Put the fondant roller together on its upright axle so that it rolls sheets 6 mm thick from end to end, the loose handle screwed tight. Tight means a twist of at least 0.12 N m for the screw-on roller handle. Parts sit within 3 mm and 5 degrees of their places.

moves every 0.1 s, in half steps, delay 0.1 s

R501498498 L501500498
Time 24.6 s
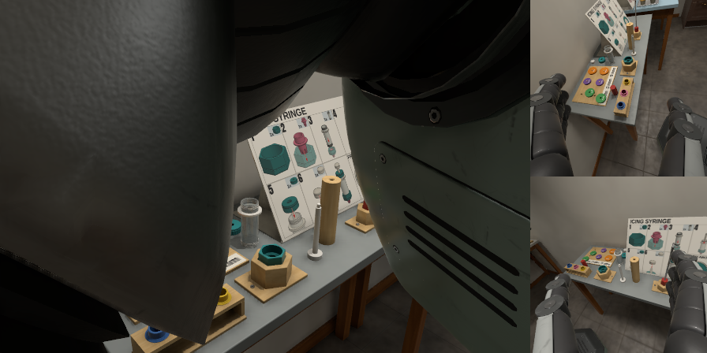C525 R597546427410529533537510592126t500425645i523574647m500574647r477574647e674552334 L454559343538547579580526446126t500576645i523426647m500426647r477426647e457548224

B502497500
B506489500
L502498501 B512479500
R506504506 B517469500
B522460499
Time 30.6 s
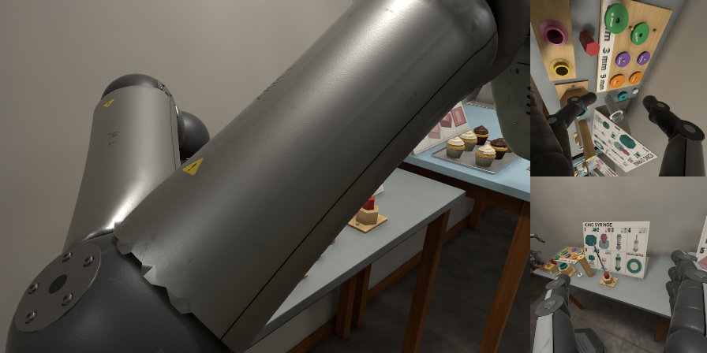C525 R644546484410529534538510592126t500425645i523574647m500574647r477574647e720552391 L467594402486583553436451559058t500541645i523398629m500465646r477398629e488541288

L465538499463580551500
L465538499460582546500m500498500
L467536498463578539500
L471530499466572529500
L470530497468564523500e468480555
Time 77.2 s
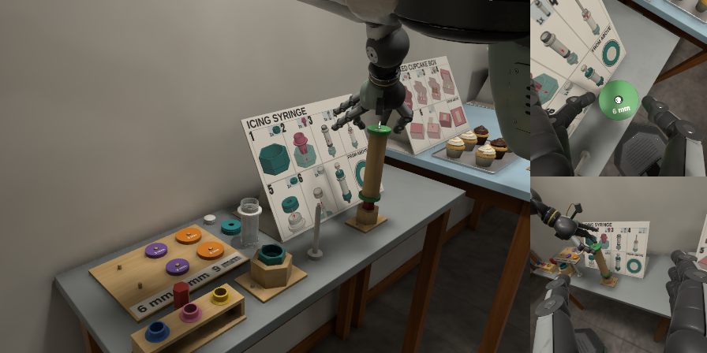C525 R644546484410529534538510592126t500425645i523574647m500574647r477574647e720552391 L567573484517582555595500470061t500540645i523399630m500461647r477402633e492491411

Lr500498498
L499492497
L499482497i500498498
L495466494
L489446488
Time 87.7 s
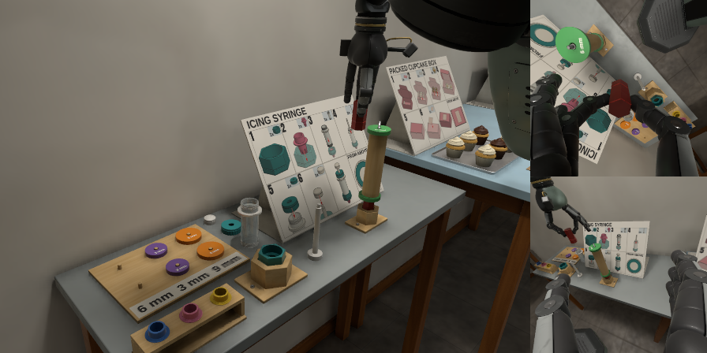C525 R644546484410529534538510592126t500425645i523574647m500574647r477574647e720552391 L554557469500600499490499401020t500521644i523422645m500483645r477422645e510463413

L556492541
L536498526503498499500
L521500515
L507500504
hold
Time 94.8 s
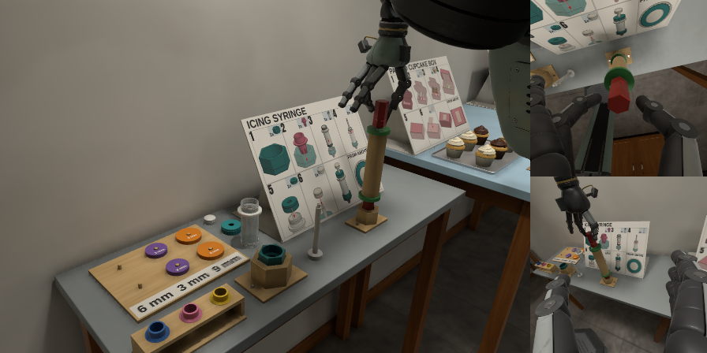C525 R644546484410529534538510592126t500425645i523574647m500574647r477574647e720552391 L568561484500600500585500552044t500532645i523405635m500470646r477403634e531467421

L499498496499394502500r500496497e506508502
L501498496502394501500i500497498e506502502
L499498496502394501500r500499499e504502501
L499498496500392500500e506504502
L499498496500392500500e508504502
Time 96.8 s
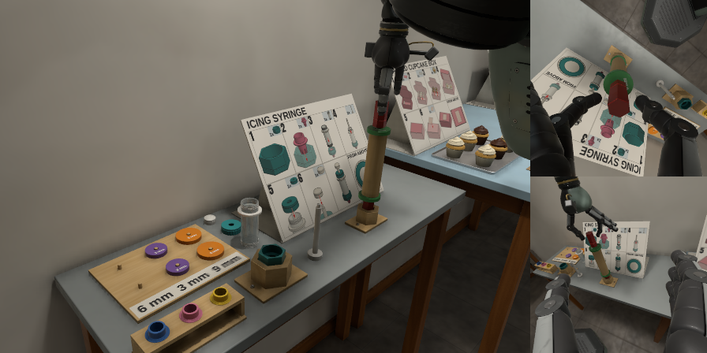C525 R644546484410529534538510592126t500425645i523574647m500574647r477574647e720552391 L568561484500600500469500405044t500532645i523397629m500470646r477399630e531470422

hold
hold
L495500494502496501500t500499500m500501500
L493500496502492501500t500495500m500504500
L493498496501492498500t500492500m500508500e501494498
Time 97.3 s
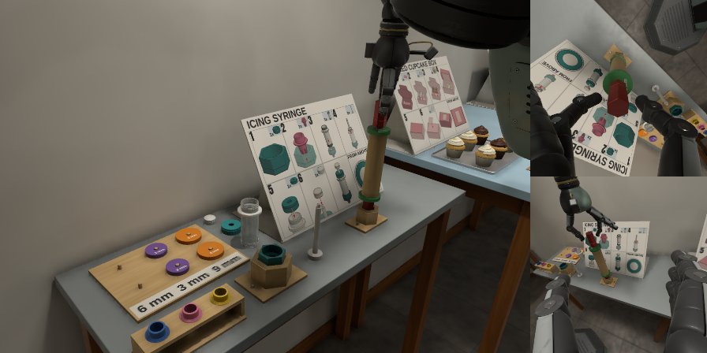C525 R644546484410529534538510592126t500425645i523574647m500574647r477574647e720552391 L568561484500600500483500401043t500531645i523397629m500470646r477399630e530472422

L497498497501494498500t500489500m500510500e507490498
Lt500489500m500511500e509490499
Lt500497499m500504499r500499499
L499498496500502500500t500492497i500503503m500512496r500502501
L499498496500506500500t500487495i500506505m500520492r500505504
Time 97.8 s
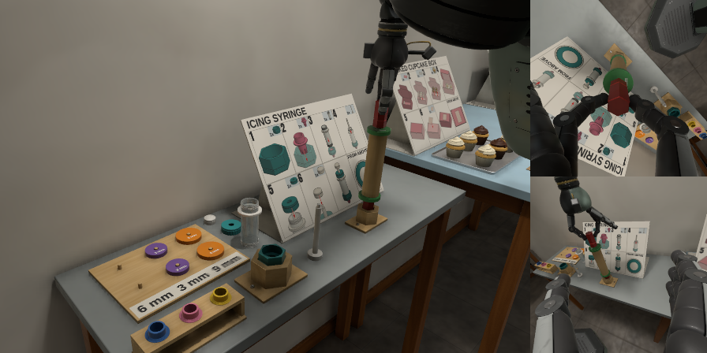C525 R644546484410529534538510592126t500425645i523574647m500574647r477574647e720552391 L568561484500600500487500401023t500521645i523397629m500480647r477399631e530469422

L497498497500516500500t500486495i500508506m500521492r500506505
L497498497500532500500t500486495i500506505r500505504
L499498496500564500500i500506505r500504503
L499498496500592500500i500507505
L499496496500604500500i500505504r500503502
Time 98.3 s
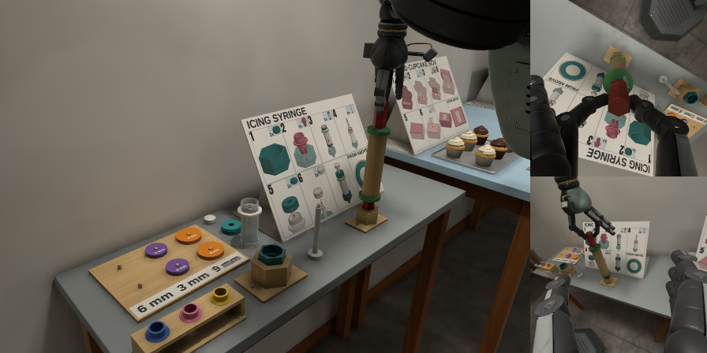C525 R644546484410529534538510592126t500425645i523574647m500574647r477574647e720552391 L567562484500600500460500408020t500520644i523406636m500482646r477408638e530468421

L499498496500608500500
L499498496499608497500i500503502
L497498495499610497500e511490497
L497498495500610500500i500501501r500501501e508498500
L497498495500608500500e508500500
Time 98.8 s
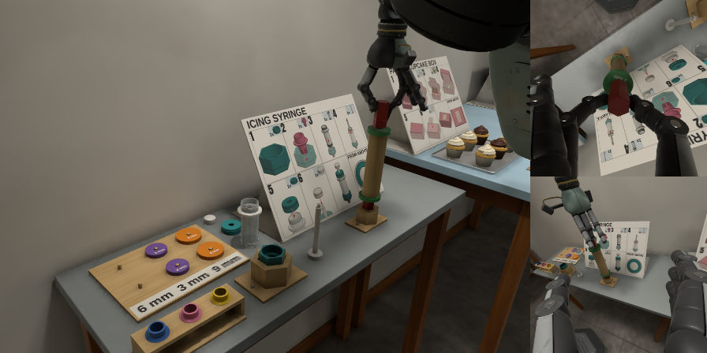C525 R644546484410529534538510592126t500425645i523574647m500574647r477574647e720552391 L568562484501600500400501496020t500520644i523412641m500482646r477411640e533462419

L499498496500608500500e508502502
L499498496500608500500e506502502
L499498496498608499500e506504502
L497498495498610499500e506506502
L497498495501608498500e504502501
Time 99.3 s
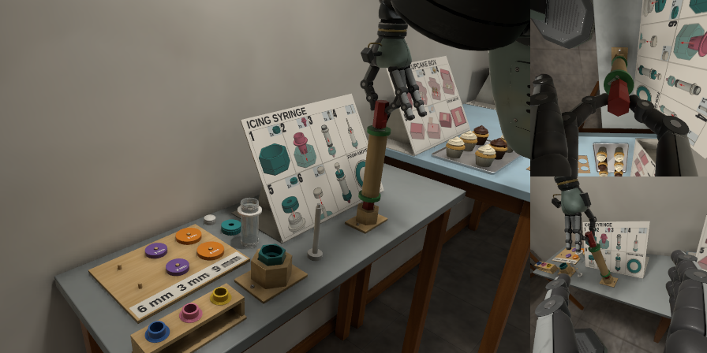C525 R644546484410529534538510592126t500425645i523574647m500574647r477574647e720552391 L568562484500600499443501582020t500520644i523413641m500482646r477413641e534462419

L497498495501610498500e503504503
L497498497500610500500e508504502
L497498497500608500500e508504502
L499498497500608500500e508504502
L499498497498608499500e508504502
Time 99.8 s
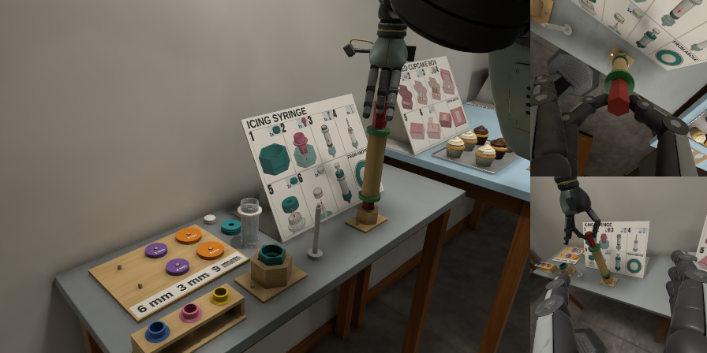C525 R644546484410529534538510592126t500425645i523574647m500574647r477574647e720552391 L567562484500600500541500591020t500520644i523413641m500482646r477413641e534462419

L499498497498610499500e505506504
L499498497500610500500e503506503
L497498497500610500500
L497498495500610500500e506500500
L499498496498608499500e501506503
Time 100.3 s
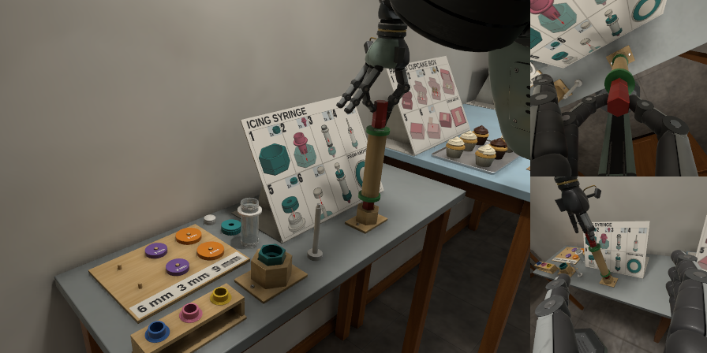C525 R644546484410529534538510592126t500425645i523574647m500574647r477574647e720552391 L567562484499600500599501512020t500520644i523413641m500482646r477413641e534462419

L499498497498604499500
L499498497501582498500
L499498497501556498500
L497498497500528500500
L499498497500510500500
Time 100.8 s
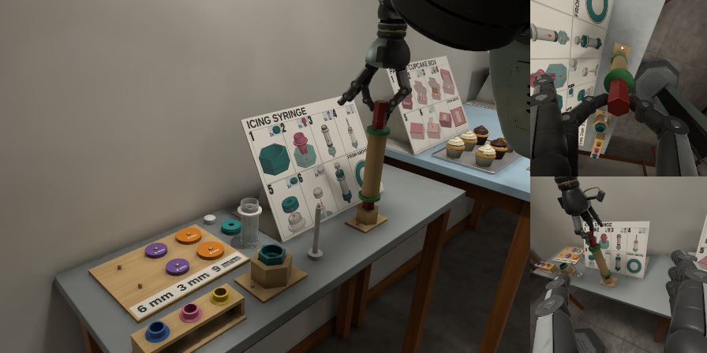C525 R644546484410529534538510592126t500425645i523574647m500574647r477574647e719552391 L567562484500600500581500442020t500520644i523413641m500482646r477413641e535460418

hold
hold
L497498495500498500500t500490497m500516494r500499499
L497498495500496500500t500497499m500506498
L499498496500496500500t500501500i500499500m500499500r500499500
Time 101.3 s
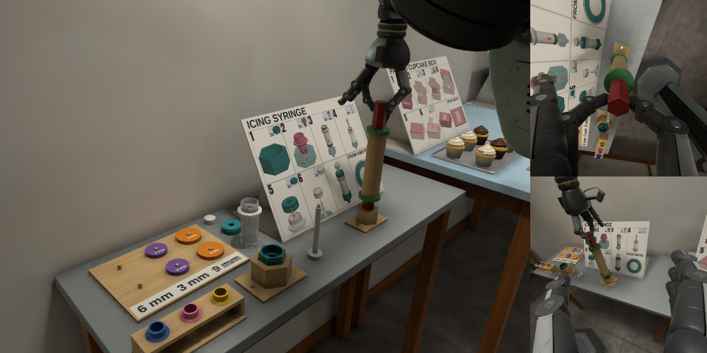C525 R644546484410529534538510592126t500425645i523574647m500574647r477574647e720552391 L567562484500600500581500441021t500520644i523413641m500482646r477414642e536459418

L499498497500492500500r500498499
L499498497500476500500t500501500
L497498495500458500500t500501500m500499500
L497496495502430501500t500503500i500501501m500497500
L497496495502406501500t500507500i500495497m500493500r500495497
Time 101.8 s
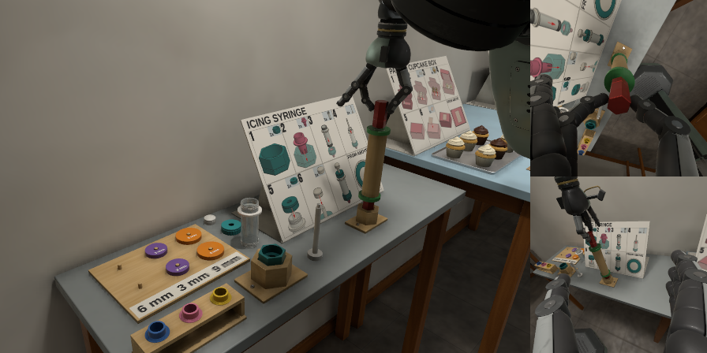C525 R644546484410529534538510592126t500425645i523574647m500574647r477574647e720552391 L567562484500600500593500463026t500522644i523413641m500479646r477413641e535461419

L499498496502396501500t500510500i500490493m500491500r500490493
L499500496500392500500t500507500i500490492m500494500r500492494
L501498496500392500500i500492493r500489491
L501498496502392501500i500493494
L499500496502394501500i500492493e500522508
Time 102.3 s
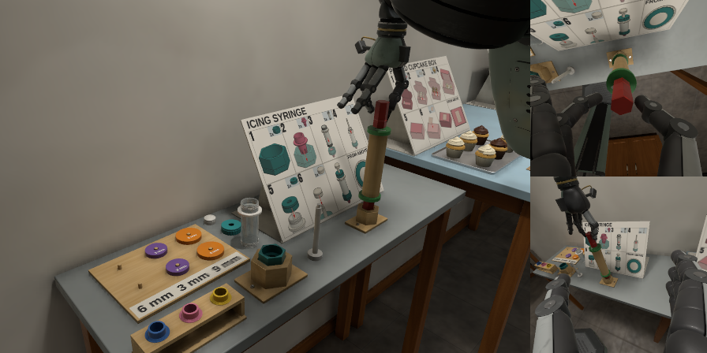C525 R644546484410529534538510592126t500425645i523574647m500574647r477574647e720552391 L567561484500600500582500557043t500531645i523405635m500471646r477405635e530467421

L497498495500392500500i500493494r500493494e505514506
L499498496500392500500i500496496r500496496e508504502
L501498496500394500500i500497497r500496496e508498500
L501498496501394503500i500497497r500498498e510500501
L499498497501394503500e508504502
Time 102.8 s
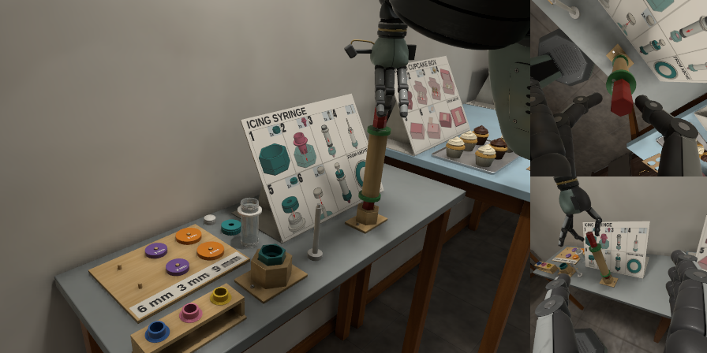C525 R644546484410529534538510592126t500425645i523574647m500574647r477574647e720552391 L567561484500600500496500600043t500531645i523400632m500471646r477398630e529470422

L499498497500392500500e506504502
L499498497500392500500e504500499
L499498497502392501500e504504501
L499498496502392501500e503506503
L499500496500392500500e506502502
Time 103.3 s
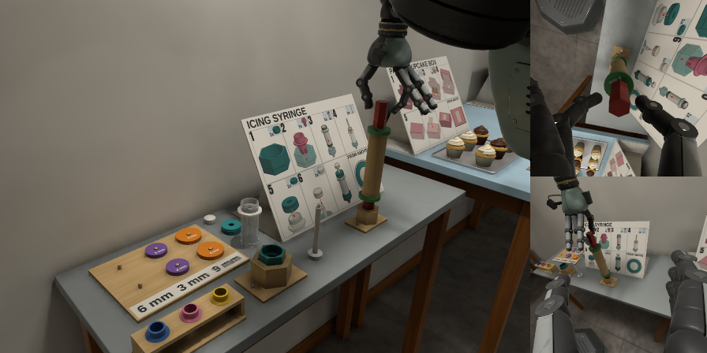C525 R644546484410529534538510592126t500425645i523574647m500574647r477574647e720552391 L568561484500600500413500549043t500531645i523400631m500471646r477397629e530470422

L499498497500392500500e506502502
L499498497502392501500e506502502
L499498497502392501500e504502501
L497498497500392500500e506502502
L497498497500392500500e506502502
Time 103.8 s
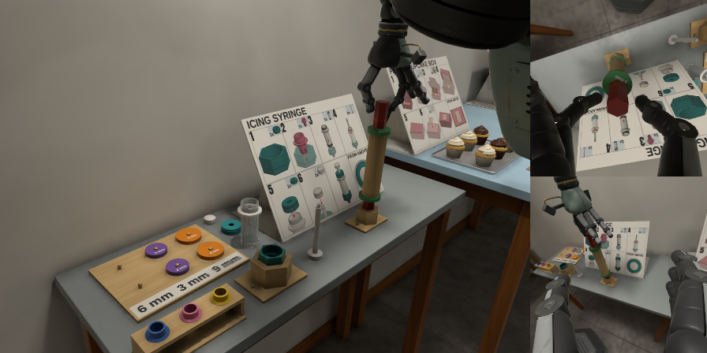C525 R644546484410529534538510592126t500425645i523574647m500574647r477574647e720552391 L568561484500600500408500461043t500531645i523400631m500471646r477397629e530470422

L499500497502394501500e506504502
L499498497502396501500e504504501
L499498497500418500500e504500499
L497498497500444500500
L497498495500470500500
